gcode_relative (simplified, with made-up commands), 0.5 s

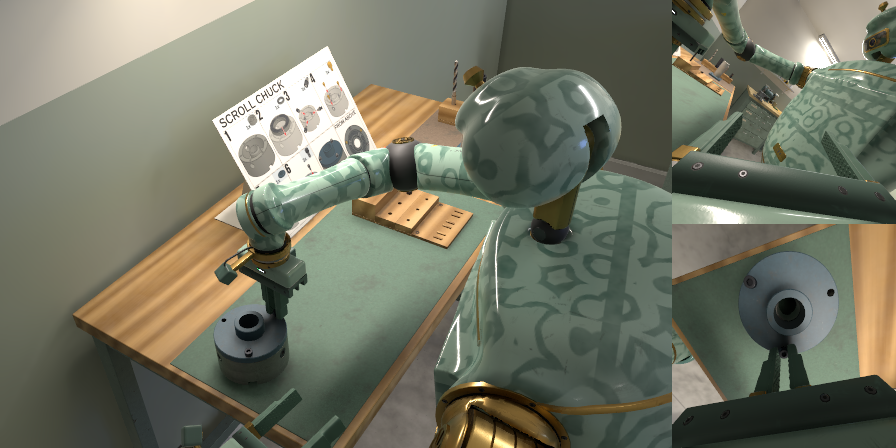R 475 -115 91, 0 0 -100, 97 -23 0, 12. L 300 109 175, -41 -89 21, -75 46 47, 110. Base. Camera 51 568 897, 32 -72 -62, -92 -39 -2

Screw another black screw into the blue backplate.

T1 G91 G1 X0.3 Y-0.2 Z-0.7 A-0.2 B-0.5 C-55.7 S0.0
